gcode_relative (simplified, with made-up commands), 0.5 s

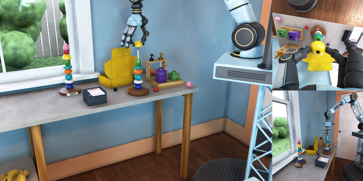R 703 -1 339, -2 -1 -100, 50 86 -2, 46, tips 0 -35 175, 30 95 177, 0 34 177, -30 95 176. Camera -100 1554 666, 44 -83 -35, -89 -46 -1

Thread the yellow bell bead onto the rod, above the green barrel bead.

G91 G1 X-0.5 Y0.1 Z-34.7 A0.0 B0.0 C0.0 S31.4
